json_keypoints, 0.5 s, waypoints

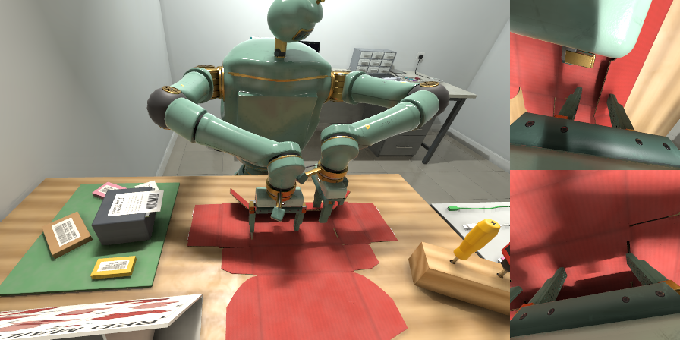R 546 -49 15, 1 0 -100, -2 -100 0, 109. L 522 80 42, 2 1 -100, -100 2 -2, 47. Base. Camera 946 -166 498, -80 11 -59, 9 99 5
{"right": {"points": [545.3, -49.1, 134.8, 547.4, 15.4, 14.7, 545.3, -113.9, 14.9]}, "left": {"points": [518.9, 78.2, 162.2, 488.4, 80.2, 41.5, 555.1, 79.1, 43.0]}, "base": [0.0, 0.0, 0.000]}

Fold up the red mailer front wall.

{"right": {"points": [545.5, -48.3, 120.4, 545.3, 14.8, -0.7, 544.7, -115.2, 1.4]}, "left": {"points": [520.3, 78.2, 150.2, 492.4, 80.8, 29.0, 558.0, 79.9, 31.6]}}
